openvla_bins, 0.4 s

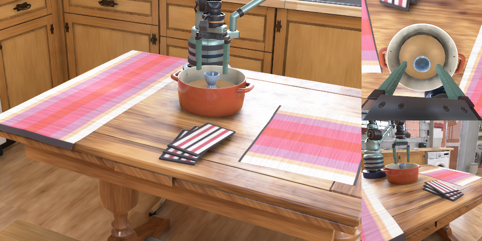R 99 -166 1742, 0 92 39, -88 -19 44, 80. Camera 1458, 0 -91 -41

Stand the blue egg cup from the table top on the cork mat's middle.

128 87 107 105 128 128 255
